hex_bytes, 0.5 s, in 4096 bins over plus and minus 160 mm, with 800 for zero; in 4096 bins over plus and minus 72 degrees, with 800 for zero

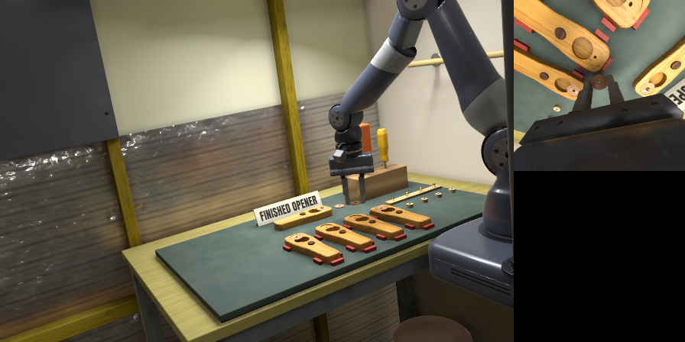R 207 363 1192, -1 100 0, -98 -1 19, 29. Base. Camera 437, -3 20 98, 99 15 0

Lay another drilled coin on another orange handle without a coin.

8D88187F980B80A3F6FDA800800800
